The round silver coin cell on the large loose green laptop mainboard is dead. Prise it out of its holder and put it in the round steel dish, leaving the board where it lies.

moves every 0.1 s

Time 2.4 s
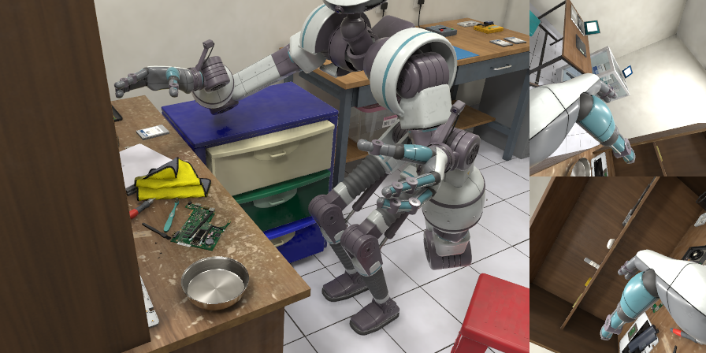C532 R424619546485497401401497515119t521486652i530630654m506630655e456684692 L551616444403484483486483598119t521513652i530370654m506370654e627726521

hold
Li499500500m500502500
Li497500500m500524498
Li494500500m500554482
Li493500499m502565454
Lm503545449
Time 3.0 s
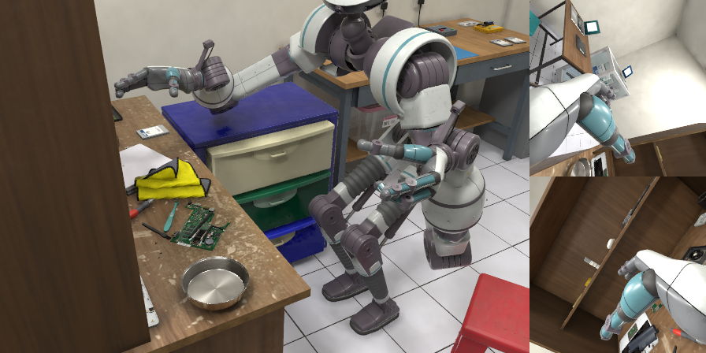C532 R424619546485497401401497515119t521486652i530630654m506630655e456684692 L551616444403484483486483598094t521514652i524372654m506427632e627726521

Lm502518465
hold
Lm500502492
Lm500501495
Rt509505502i500504498m500501500
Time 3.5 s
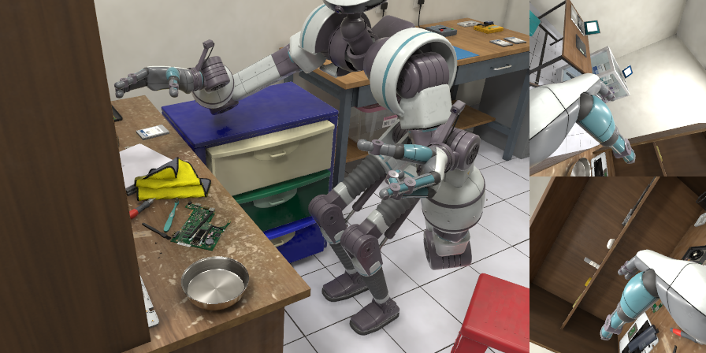C532 R424619546485497401401497515119t521486652i530630654m506630655e456684692 L551616444403484483486483598083t521514652i522374654m508446594e627726521

Rt546532501i502518492m500511498
Rt571569484i504529484m500528494
Rt560598459i506534476m500541485
Rt511604443i506530473m501543476
Rt477574456i504520481m501523484
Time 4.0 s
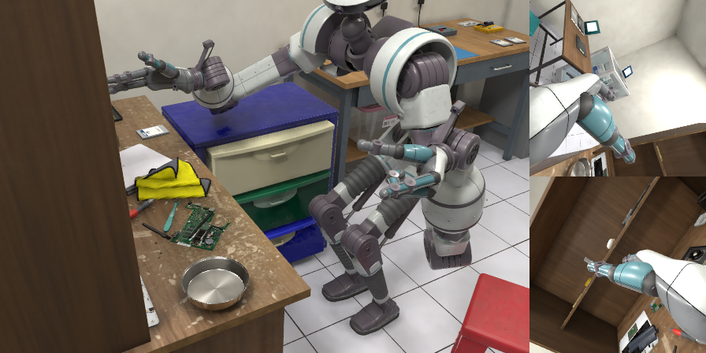C532 R424619546485497401401497515060t602591613i536666632m506676639e456684692 L551616444403484483486483598083t521514652i522374654m508446593e627726521

Rt477533481i501507493m500512489
Rt488508497i498499501m500503497
Rt496490509i491470523m499477515
Rt490473515i488429532m499410522
Rt478457513i493404522m501378480
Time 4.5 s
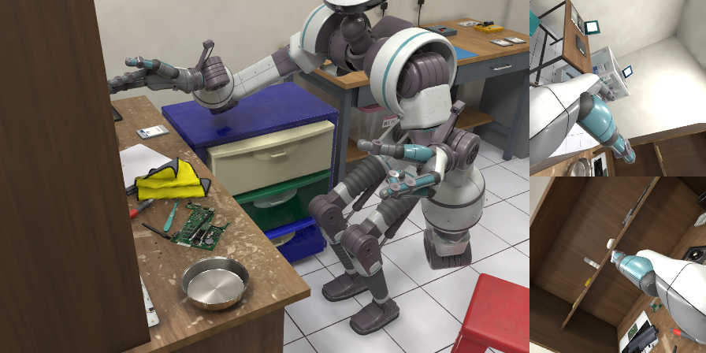C532 R424619546486497401401497515010t573613605i528639650m505647651e456684692 L551616444403484483486483598083t521514652i522374654m508446593e627726521

Rt463448499i498423505m503407444
Rt467458492m502463447
Rt479475493
Rt490492496i501495499m501499494
Rt497498498i501495498 Li500501500
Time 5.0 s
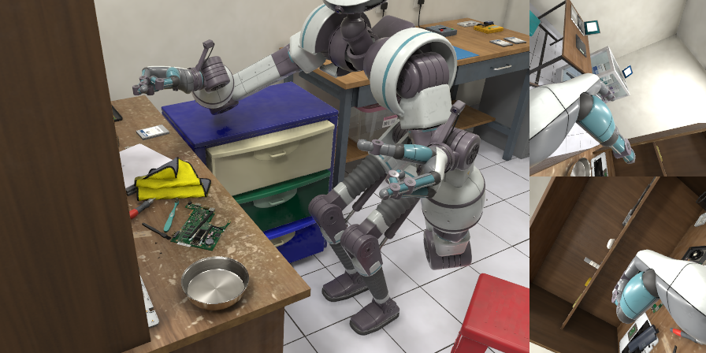C532 R424619546485497401401497515000t532556603i525563655m508555594e456684692 L551616444403484483486483598083t521514652i522374654m508446593e627726521

R501503498501499501500t498498498i500498499 L496502500499500498500t500497501i500504501
R503508496502499502500i500497499 L490506500498501495500t500493501i500506500
R505515493504498504500t499501498i500500501 L483511500497501491500t500490501i499506499
R507519489506496505500t499502498i500501500 L477515500496502487500t500490501i500507499
R508522487507496506500i500499500e500498505 L472517502496502485500t500490500i500508499
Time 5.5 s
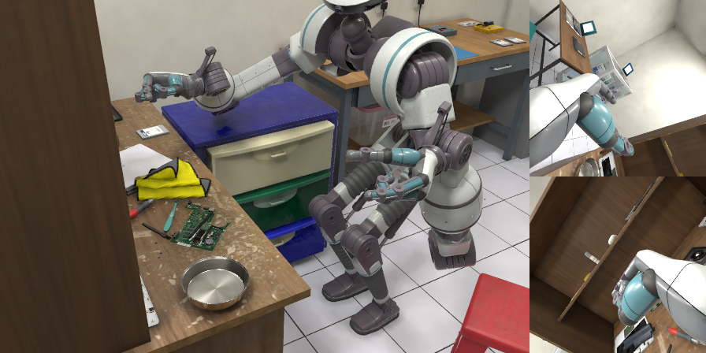C532 R426625543489502401401492511000t530554601i526560653m509554594e456685692 L545620444401495485486489598067t522503653i522386655m508446593e631724519

R509524486507496507500i500499500e500498504 L469519504495502484500t500490500i500509500
R510526486507495507500i500499500e500499503 L467521506495503483500t500490499i500510495
R510526486508495506500e500500502 L466521508495503483500t500491499i501510490
R510525485508495506500e499499500 L466521510495504483500t500491493i502509485
R510525485507495507500e499499499 L466521512495504483500t501489486i502508486
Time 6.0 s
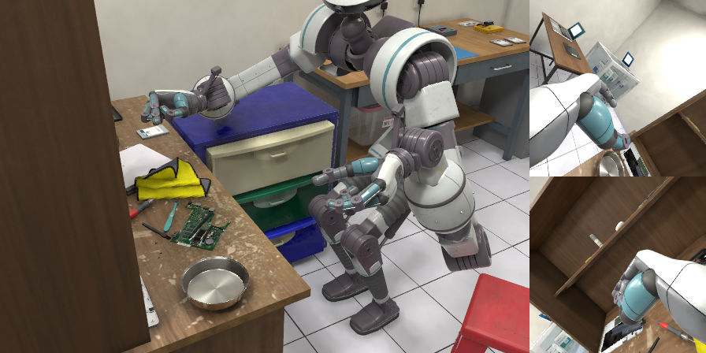C532 R432638536495514401402479502000t530555600i526561654m509554594e456684693 L528632448403523489489501599041t522487651i523404644m508446593e636717510

R511526485507495507500e499499498 L465523514495504483500t502490483i502508491
R510526485508495507500e498498497 L465522515495505483500t502494487i502509496
R511525484508495507500e498498496 L465523517495506483500t501494493i501510499
R511525484508496506500e497498495 L465523518495506483500t500492498i501510500
R511525485507496506500e497498494 L465524520495506484500t500490499i501505500
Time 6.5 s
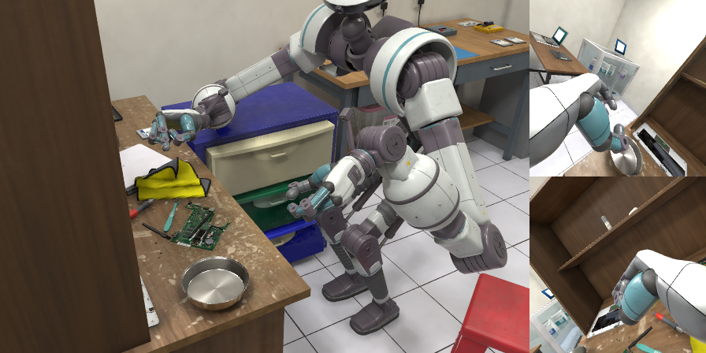C532 R438652528500527404406467490000t530555600i526561654m509554594e456684691 L510645456413550493499512599020t524473633i526419635m508446593e636707497

R510526485507495507500 L465524521496506484500t500492500i501505500
R510526485508495507500 L465524522496507484500t500493500i500503500
R510525485508495507500 L466524523496507484500t500497500i499500500
R510525485508495507500e495494492 L467525524496507484500t500500499i500505499m500500498
R510526486508495507500e494493492 L467525525496508484500t500502500i500501500m500500499
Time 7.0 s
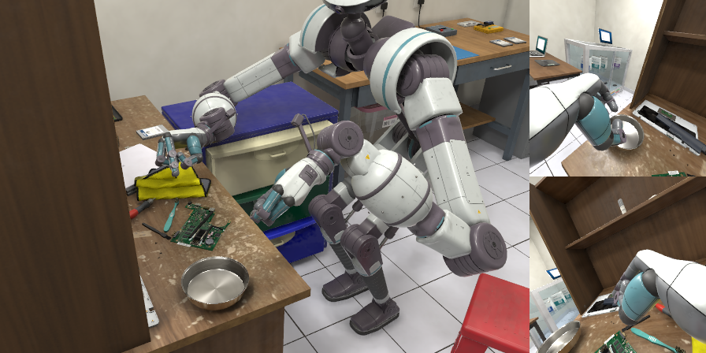C532 R443666520504540408412458478000t530555600i526561654m509554594e454684687 L493659467430572497514518597009t524464633i526423635m508446593e626697484

R509525486508495507500e494493492 L467526524497509484500t500498500
R509526487508495506500e495495491 L468526524498509484500t500496501m500500501
R508524487508495507500e495494490 L470526525498509484500t500498499i500502499
R509525488508495507500e494493490 L472526525498509485500t501494497i501507497m500500497
R508524488508495507500e494492490 L473526524498510485500t500499500i500500501m500499500
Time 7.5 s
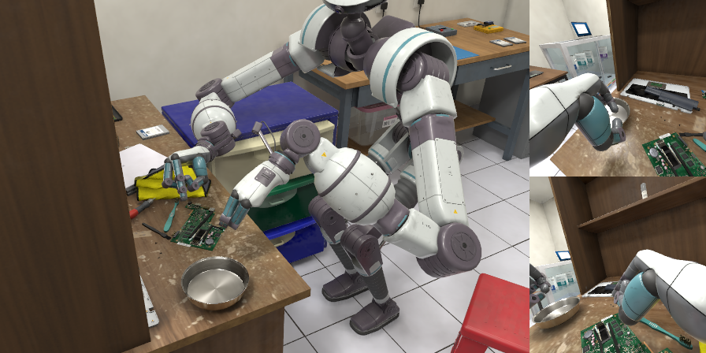C532 R448680513505553415420451465000t530555600i526561654m509554594e452681682 L478674480453588501534517593004t524461632i527427634m508446592e607693479

R508524489508495507500e494492490 L475526523499511485500i499497501m500500501
R507522490508496506500e494492490 L477525521499510486500m500500502
R506521492507496506500e494492491 L481523518499509488500
R504516494506496505500 L485519515500508490500
R503514496505497504500 L489515511500507492500
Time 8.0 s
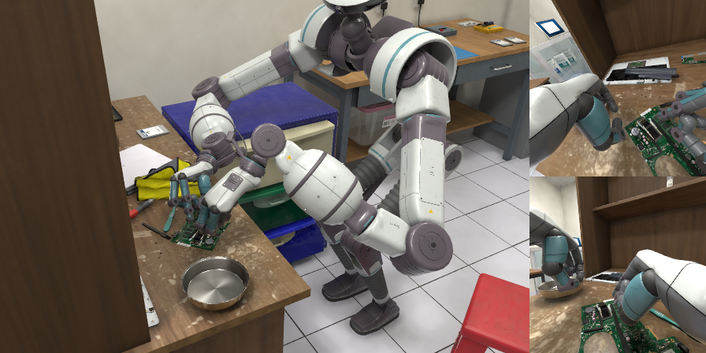C532 R451691509505563423429448453000t530555600i526561654m509554594e449678677 L468687490476597505552508585005t524460633i526424635m508446593e592693479

R502509497504498503500 L492511508500505494500
R503507497 L495508505500504496500
R501504498501499501500 L498505503
L500502501501501499500
L500500500
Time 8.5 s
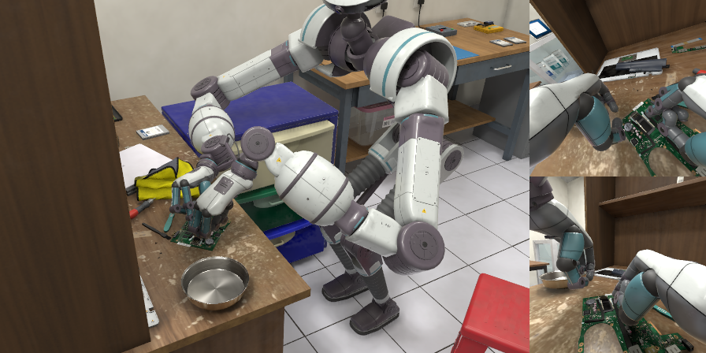C532 R452695507504566425432447449000t530555600i526561654m509554594e449677675 L466690493483598506557504582005t524460633i526424635m508446593e588693480

L500499500500500500500
L500500500
R501503503
R502507506
R503510508
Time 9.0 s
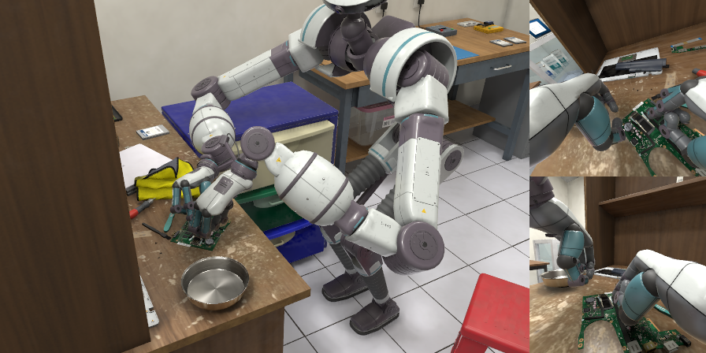C532 R452696509504566425432447449000t530555600i526561654m509554594e449678677 L466690493483598506557504582005t524461633i526424635m508446593e588693480

R503511506
R502510504
R501510502
R500508501
R500506500501500500500
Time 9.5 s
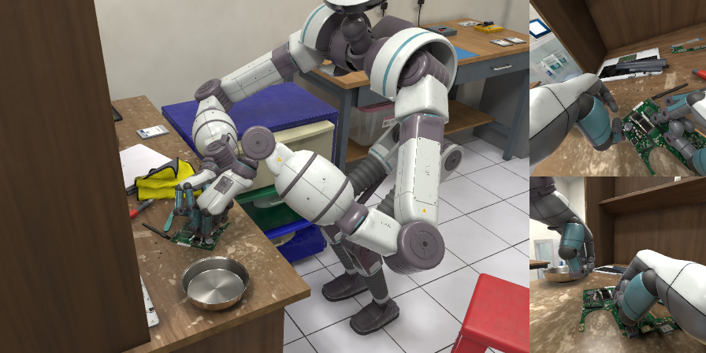C532 R453699511504566425432447449000t530555600i525563655m509554594e451681679 L466690493483598506557505582005t524461633i526424635m508446593e588693480

R499505499i501496499
Ri501495498
hold
R500505500i500495498
Ri499498500
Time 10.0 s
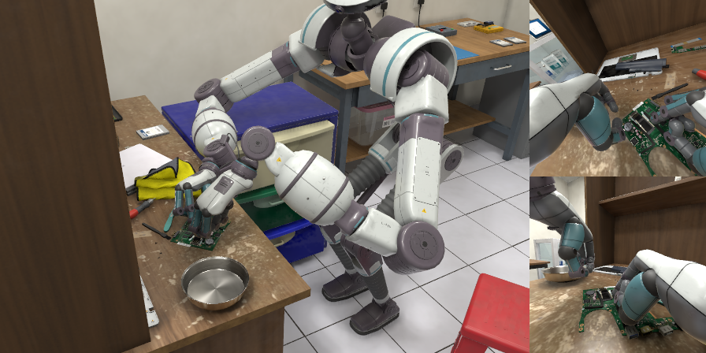C532 R453699511504566425432447449000t530555600i526562654m509554594e451681679 L466690493483598506557504582005t524461633i526424635m508446593e588693480

hold
Ri501495499
Ri501492497 L499505501
R499504499 L499512504
L499518506
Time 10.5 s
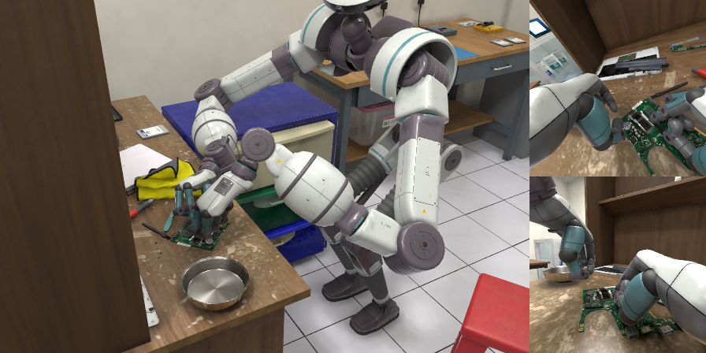C532 R453699510504566425432447449000t530555600i526561654m509554594e451681679 L466692493483598506557504582005t524460633i526424635m508446593e589694480

Ri501492497 L499521507
L499520506
Ri501492497 L500517504
Ri501492497 L500511502
L500508501
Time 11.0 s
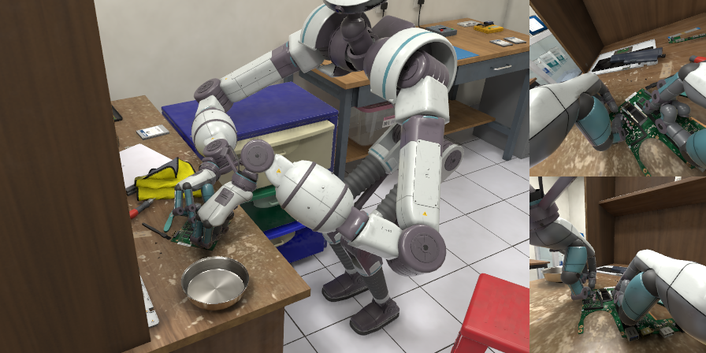C532 R453699510504566425432447449000t530555600i526560653m509554594e451680679 L466701496483598506557504582005t524461633i526424635m508446593e591698483

Ri501492497
R501504500 L499503500
hold
Ri501493497
R500505500
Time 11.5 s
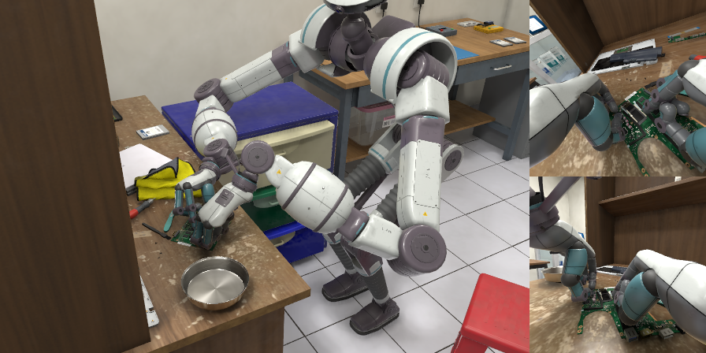C532 R453699511504566425432447449000t530555600i526559653m509554594e451680679 L466701496483598506557504582005t524460632i526424635m508446593e591698483

Ri501492497 Lt500500502
R500504500
hold
Ri501494497
hold
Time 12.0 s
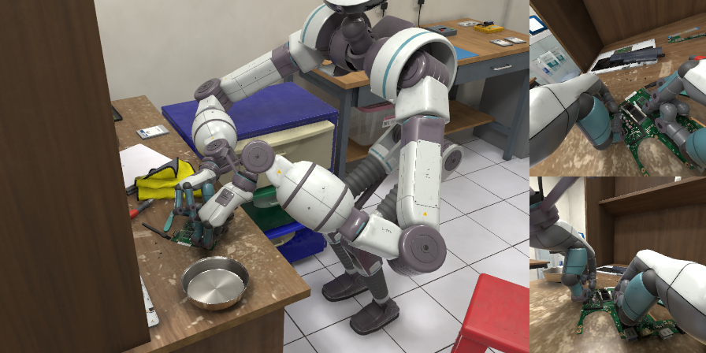C532 R453699511504566425432447449000t530555600i526559653m509554594e451680679 L466701496483598506557504582004t524460633i526424635m508446593e591698483

Ri501494497 L499501500t501501501
Ri501494498
R501505500i501493498
L499502500
R500504500i501492496 L499503500
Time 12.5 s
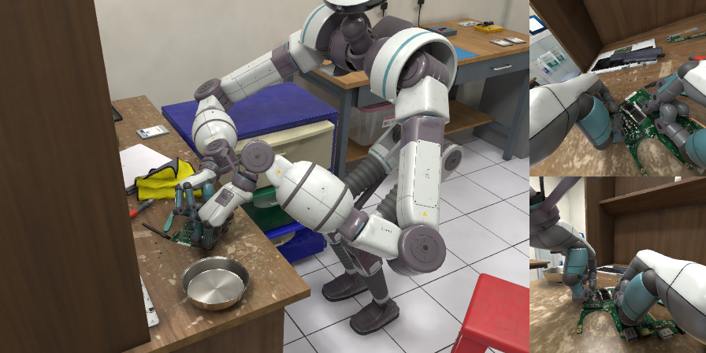C532 R453699511504566425432447449000t530554600i526559653m509554594e451681679 L466701496483598506557504582005t524460634i526424635m508446593e591698483

Ri501493496
Ri501493497 L499504500
Ri501493497 Lt500501501
Ri501492497
Ri502490496
hold
Ri502488495
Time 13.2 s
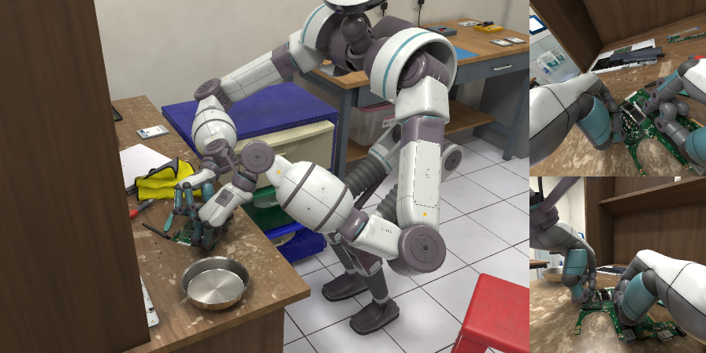C532 R453699511504566425432447449000t530555600i527557653m509554594e451680679 L466701496483598507557504582005t524460633i526424635m508446593e591698483

Ri502488495 Lt500501501
hold
Ri501490495
Ri498492496
R501505499 Lt500501502
